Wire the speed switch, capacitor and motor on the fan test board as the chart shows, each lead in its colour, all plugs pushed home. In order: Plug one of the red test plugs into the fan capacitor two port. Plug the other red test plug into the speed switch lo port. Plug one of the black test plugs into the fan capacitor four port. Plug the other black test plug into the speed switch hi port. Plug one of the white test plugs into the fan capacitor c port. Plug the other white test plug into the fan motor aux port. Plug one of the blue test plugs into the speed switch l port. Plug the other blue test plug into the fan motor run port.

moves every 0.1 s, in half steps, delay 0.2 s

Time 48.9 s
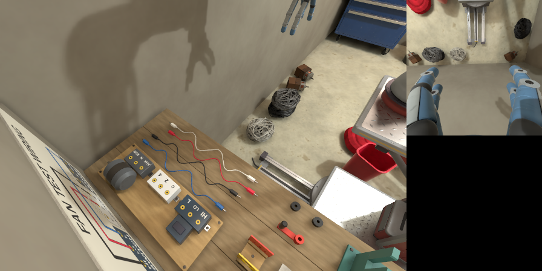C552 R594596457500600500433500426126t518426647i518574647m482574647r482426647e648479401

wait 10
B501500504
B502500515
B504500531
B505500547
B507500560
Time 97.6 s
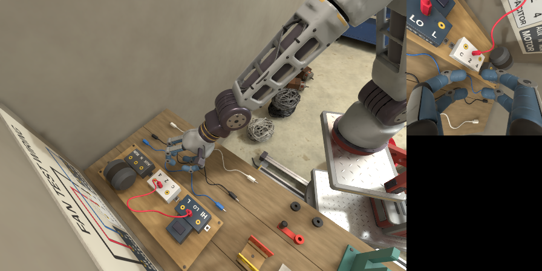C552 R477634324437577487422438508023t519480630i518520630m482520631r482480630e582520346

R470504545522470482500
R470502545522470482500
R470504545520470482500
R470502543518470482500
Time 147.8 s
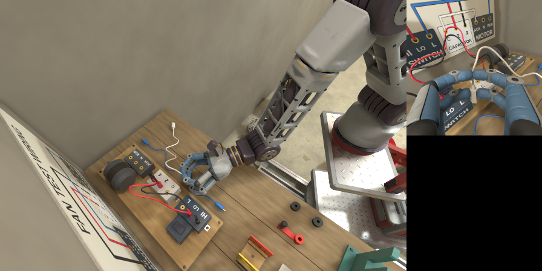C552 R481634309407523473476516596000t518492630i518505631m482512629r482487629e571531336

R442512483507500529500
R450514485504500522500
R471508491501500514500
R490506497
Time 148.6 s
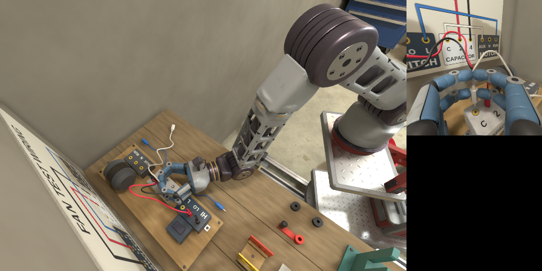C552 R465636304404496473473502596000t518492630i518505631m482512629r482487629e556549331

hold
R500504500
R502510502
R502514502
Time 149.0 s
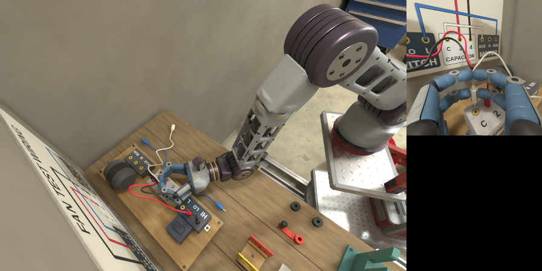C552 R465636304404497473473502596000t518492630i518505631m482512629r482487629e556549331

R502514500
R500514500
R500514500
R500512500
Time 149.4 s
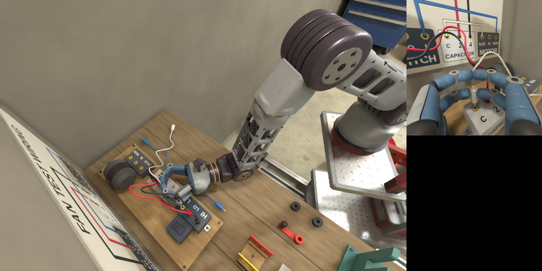C552 R466638305404497473473502596000t518492630i518505631m482512629r482487629e555551331

R500512500
R500510500
hold
R500506500
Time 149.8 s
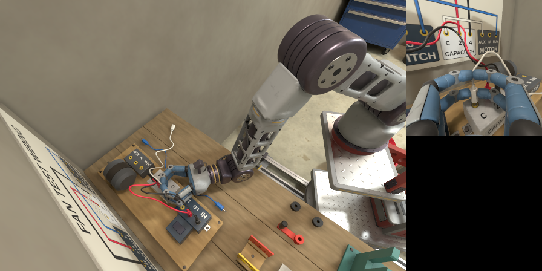C552 R466641305404496473473502596000t518492630i518505631m482512629r482487629e554553330

hold
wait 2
R500506500t500509494i500485489m500488493r500513493
R500512502t500514490i500478483m500480488r500520488
R500516502t500516488i500475480m500478485r500523485
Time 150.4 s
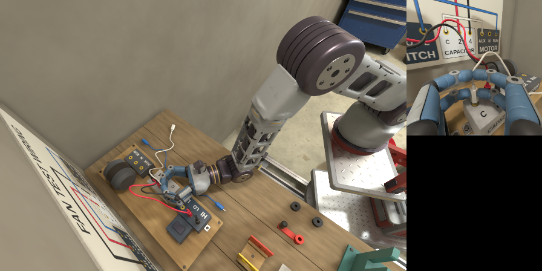C552 R466641305404497473473502596000t518492630i518505631m482512629r482487629e553553330

R500520500m500478485
R500524500t500514490i500478483m500481488r500520488
R502526500t500512492i500481486m500484491r500517491
Rt500510494i500484489m500487494r500513494
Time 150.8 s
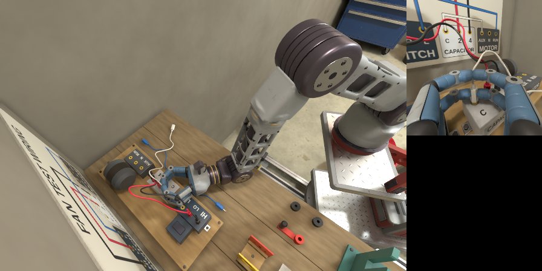C552 R466642305404496473473502596000t518493630i518504631m482511628r482487629e553554330

Rt500507496i500488492m500491496r500510496
Rt500505497i500492495m500495498r500506498
Rt500504498i500493496m500496499r500504499
Rm500496499
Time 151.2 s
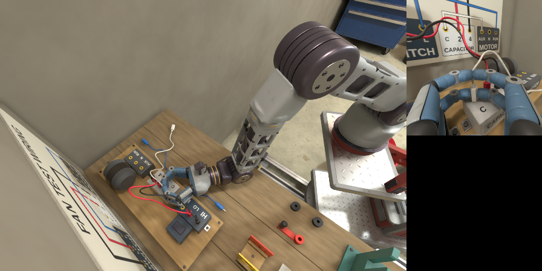C552 R466643305404496473473502596000t518492631i518504631m482511629r482487629e552555330

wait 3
R498506500t500503497i500495496m500497499r500503499
R498500500t500498499i500502498m500501500r500500499
Rt500492499i500511499m500505501r500496501
Rt500489500i500514499m500507501r500494501
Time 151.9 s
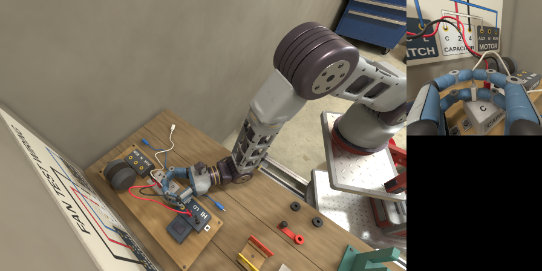C552 R466644305404497473473502596000t519492631i518505632m482512629r482487629e552555330

Ri500513500m500507501r500494501
Rt500496500i500507500m500504501r500496501
Rr500499500
hold
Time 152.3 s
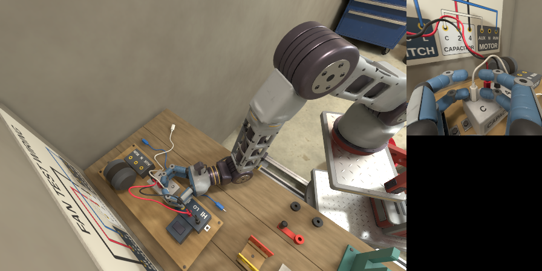C552 R466644305404497473473502596019t519481631i518517630m482518630r482482630e552555330

hold
R521490506504500496500
R539480510507500491500
R547468512517500484500
R537466511526500481500
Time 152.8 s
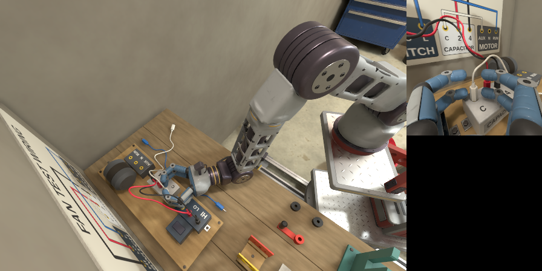C552 R467644305404498473473502596023t519481631i518519631m482520631r482480630e553554330

R529462511532498481500
R519468514534496481500
R510472523534496479500
R503480530534498479500
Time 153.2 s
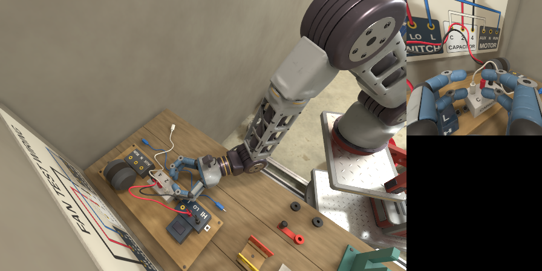C552 R475637307404513473472490595023t519481631i518519631m482520631r482480630e563539333

R499486536534498479500
R496490541536496478500
R492492547534496477500
R491496549534494477500
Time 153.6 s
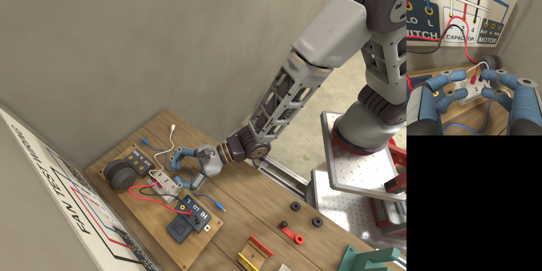C552 R476633313408532477467472590023t519481631i518519631m482520631r482480630e573528338

R489498551532494475500
R485500556532492475500
R483502558532492475500
R485502558530490473500
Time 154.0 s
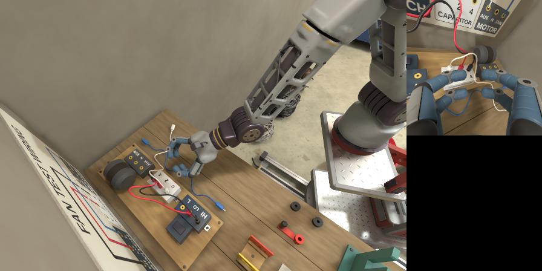C552 R475633323415551483458457580023t519481631i518519631m482520631r482480630e579522344

R485502558527490471500
R483502558525488471500
R482504560525486471500
R482504562523484472500
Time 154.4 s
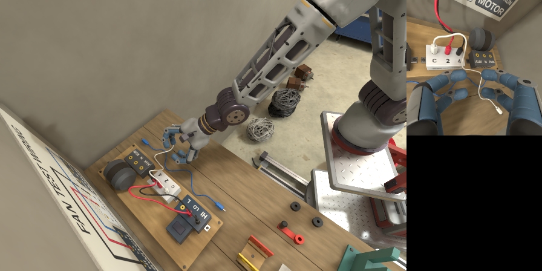C552 R472634335427568490445450567023t519481631i518519631m482520631r482480630e580521349

R482504562521482470500
R484506562519482468500
R484510560517480468500
R482514560515480468500
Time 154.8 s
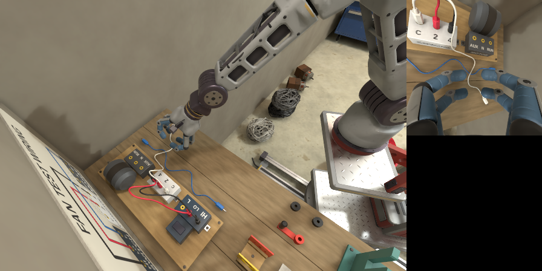C552 R469635347443582496429453552023t519481631i518519631m482520631r482480630e577523354

R481518558511478469500
R481522556509478467500
R483530556507478467500
R483538554505476467500
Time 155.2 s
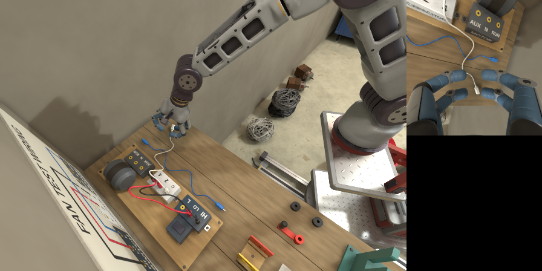C552 R466638359463593498413466536023t519481631i518519631m482520631r482480630e569529359

R485546550503476468500
R486550546501478470500
R489552535500482476500
R493546527498486482500
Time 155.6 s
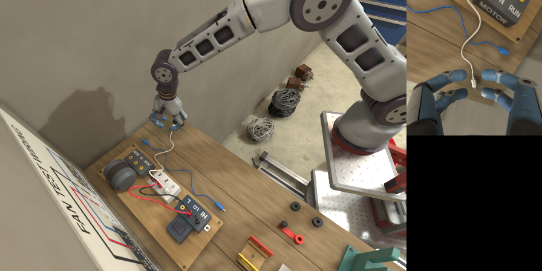C552 R463645370485599497403486520023t519481631i518519631m482520631r482480630e557542365

R495528515499492490500
R497512506
hold
hold
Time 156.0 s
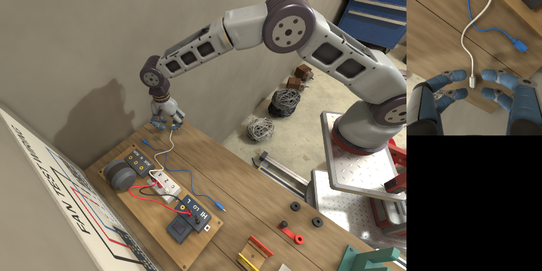C552 R462654376499600496400500510023t519481631i518519631m482520631r482480630e549555368

hold
R502518496500504500500
R503536494500506500500
R504546496500506500500
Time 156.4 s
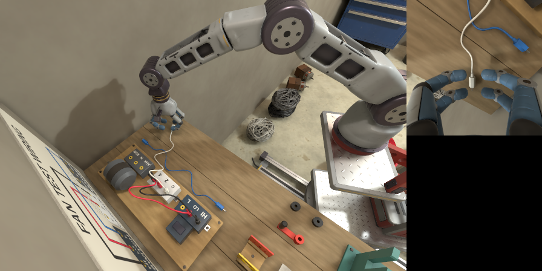C552 R462654376499600496400500510023t519481631i518519631m482520631r482480630e549555368

R502540498500504500500
R502534500
R500530498
R500518500
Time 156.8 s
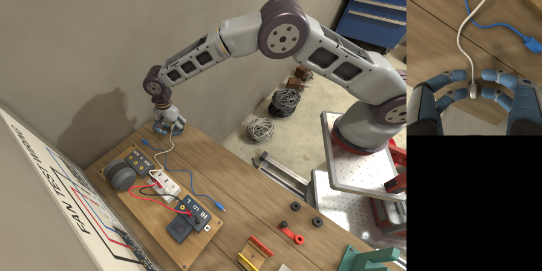C552 R462663375499600496401500514023t519481631i518519631m482520631r482480630e547558368

hold
R502510500
Rr500500502
Rm500501502r500499502
Rt500504500i500497500m500498501r500502501
Rt500505500i500495500m500496501r500504501
hold
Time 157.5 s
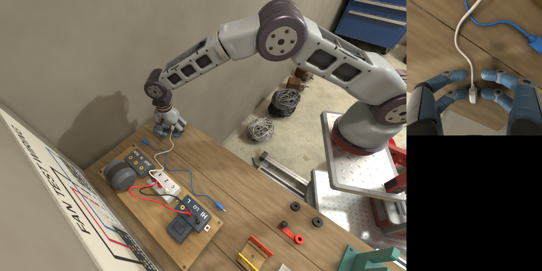C552 R462665375499600496401499514023t519481630i518519630m482519629r482481629e546559368

Rt500503500i500495500
Rt500503500i500495500m500497501r500503501
Rm500497501r500503501
Rt500503500i500495500r500503501
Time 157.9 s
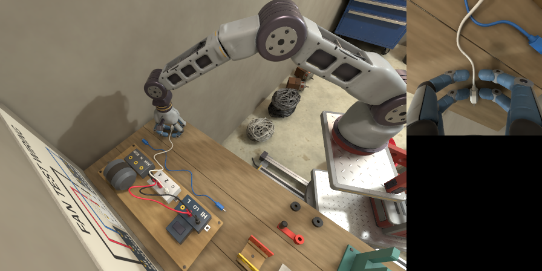C552 R462665375499600496401500514013t519486630i518514630m482516629r482484629e546559368

Rt500503500i500495500m500502501r500498501
Rt500503500
Rt500503500i500495500
Rt500503501m500502502r500498502
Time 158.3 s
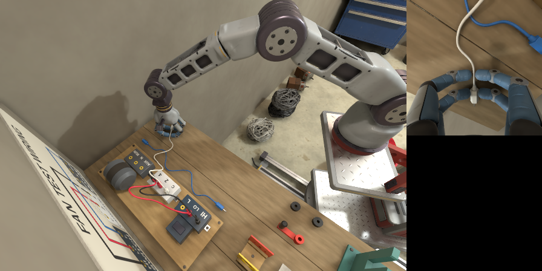C552 R462665375499600496401500514004t519489630i518509630m482514629r482486629e546559368

Rt500503501i500495501
Rt500504500i500495500
Rt500499499i500499499m500501501r500499501
Rt500503498i500494497m500496499r500504499
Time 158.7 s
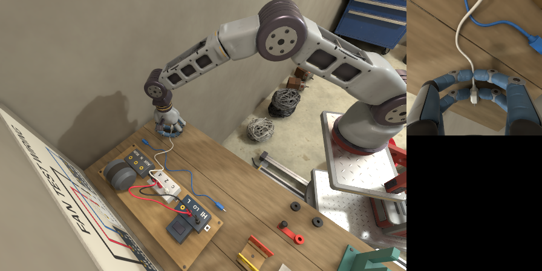C552 R462665375499600496401500514000t519491631i518507631m482515629r482485629e546559368

Rt500506496i500490494m500491497r500509497
Rt500508495i500488492m500489495r500511495
hold
R500504500m500491496
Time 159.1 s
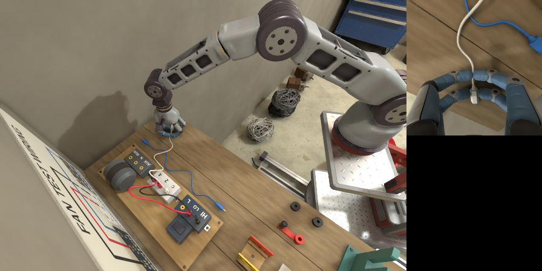C552 R462665375499600496401500514000t519491630i518506630m482513629r482486629e546559368

R500494500
R500484500
R500476500
R500476500
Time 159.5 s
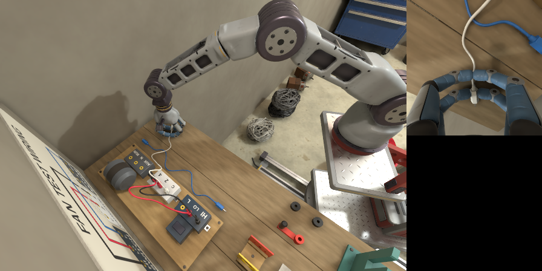C552 R462665375499600496401500514000t519492630i518505630m482513628r482487628e546559368

R500478500
R500484500
R500488500
hold
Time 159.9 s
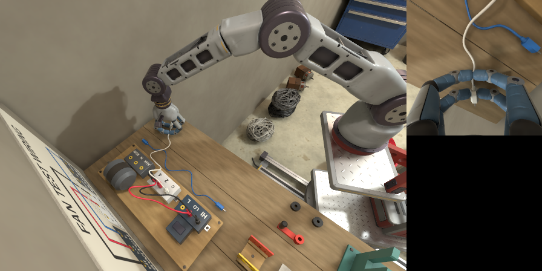C552 R462660375499600496401500514000t519492630i518505630m482512629r482487629e547557368

hold
hold
R503482490486502501500
R504462478474502504500
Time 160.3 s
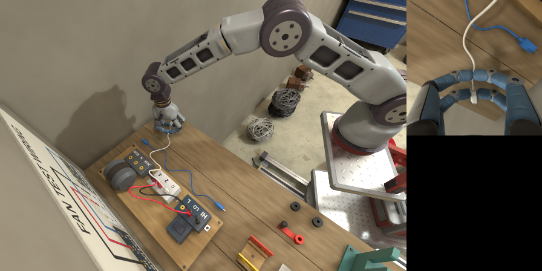C552 R462659375499600496401500514000t519492630i518505630m482512629r482487629e548556368

R501452470465502507500
R497460464463502508500
R495466466460504506500
R493470465458504506500
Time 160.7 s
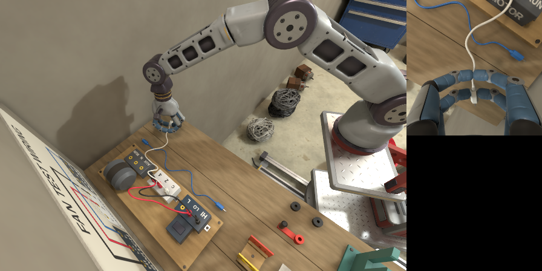C552 R462652370496598479401499515000t519492630i518505630m482512629r482487629e550553370

R489474465459502508500
R487478465459502508500
R486480463459504508500
R487482465458504506500
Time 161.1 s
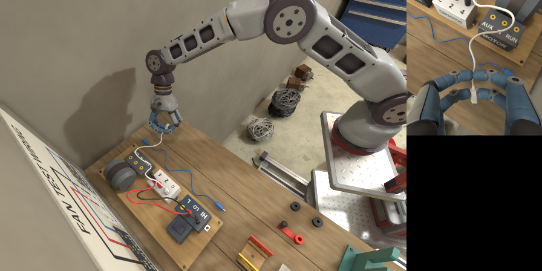C552 R461646362491588453401499517000t519492630i518505630m482512629r482487629e551552374

R485482465458504506500
R482486464459502508500
R482488464459502508500
R482488464459502508500
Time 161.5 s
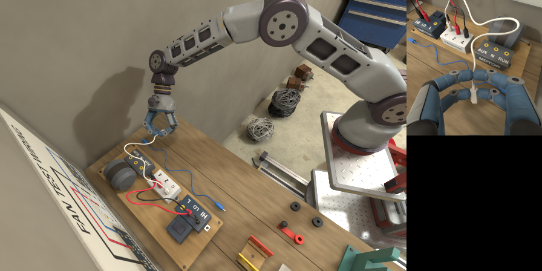C552 R457642354486571431402500520000t519492629i518505630m482512629r482487629e550556378

R482488464461504508500
R482486464461504508500
R482488464458504506500
R482490462458502506500
